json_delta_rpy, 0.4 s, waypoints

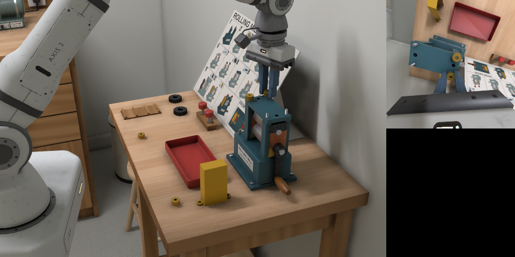R 625 245 1057, 0 0 -100, -60 80 0, 18. Base. Camera 396 -794 1551, 4 87 -49, 100 -6 -3

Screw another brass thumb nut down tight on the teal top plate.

{"arm": {"position": {"x": 0.2, "y": 0.1, "z": 0.7}, "rotation": {"roll": 0.0, "pitch": 0.0, "yaw": 37.6}, "grip": 0.30}, "base": {"forward": 0.2, "left": 0.0, "turn_left": 0.0}}
